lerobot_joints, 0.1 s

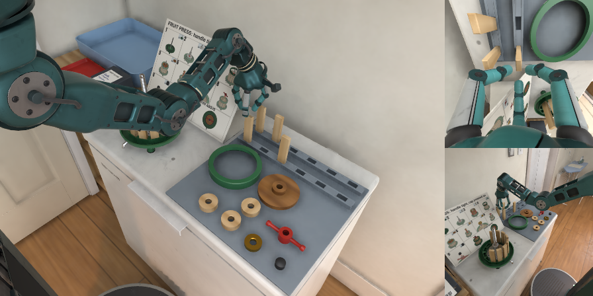R joints -19 44 68 -24 -79 -144, 634 148 152, -1 0 -100, -94 33 1, 27, tips 0 -22 152, 19 11 152, -18 11 152. Torso joints 759. Base. Camera 88 -459 789, 42 57 -71, 81 -59 1
{"j1.pos": -19.3, "j2.pos": 43.7, "j3.pos": 67.7, "j4.pos": -23.7, "j5.pos": -79.5, "j6.pos": -144.0, "grip.pos": 18, "thumb_x.pos": 0.0, "thumb_y.pos": -22.0, "thumb_z.pos": 152.3, "index_x.pos": 18.9, "index_y.pos": 10.9, "index_z.pos": 152.0, "middle_x.pos": -18.4, "middle_y.pos": 10.6, "middle_z.pos": 152.2, "t1.pos": 759.0, "forward.pos": 0.0, "left.pos": 0.0, "turn_left.pos": 0.0}

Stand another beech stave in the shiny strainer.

{"j1.pos": -19.2, "j2.pos": 43.0, "j3.pos": 68.3, "j4.pos": -23.9, "j5.pos": -78.8, "j6.pos": -143.7, "grip.pos": 18, "thumb_x.pos": 0.0, "thumb_y.pos": -22.1, "thumb_z.pos": 152.3, "index_x.pos": 19.1, "index_y.pos": 10.7, "index_z.pos": 151.9, "middle_x.pos": -18.1, "middle_y.pos": 10.4, "middle_z.pos": 151.8, "t1.pos": 759.0, "forward.pos": 0.0, "left.pos": 0.0, "turn_left.pos": 0.0}
